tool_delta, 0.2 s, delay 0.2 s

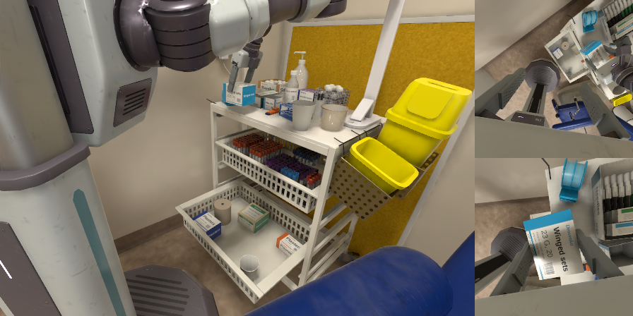R 7 169 902, -25 94 23, 69 1 72, 74. L -177 -81 878, 0 100 0, 99 0 -15, 104. Camera 1064, 1 46 89, 100 -2 0

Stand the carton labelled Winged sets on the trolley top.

R493542501495500511499 L500500500500500500500
